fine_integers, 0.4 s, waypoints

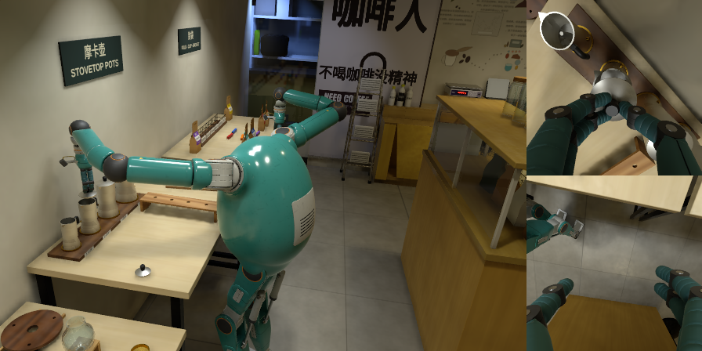R 196 -491 1107, -1 -1 -100, 58 -82 0, 100, tips 0 -60 145, 12 58 146, -12 58 147. L 542 393 1051, -2 2 -100, 90 -43 -2, 6, tips 0 13 145, 12 -11 146, -12 -10 147. Base. Camera -755 1239 1734, 47 -79 -39, -85 -53 5
19607,-49066,110725,29937,9493,-236,10049,0,-5953,14530,1151,5807,14644,-1152,5804,14664,54164,39293,105133,-26408,-16570,58,609,0,1267,14543,1151,-1149,14615,-1151,-955,14686,0,0,0

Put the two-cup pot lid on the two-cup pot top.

19580,-49037,110748,29937,9496,-237,10172,0,-6013,14566,1151,5789,14635,-1152,5848,14648,54299,40013,102185,-26290,-16503,74,0,0,725,14320,1152,-569,14434,-1151,-458,14486,11,20,-5
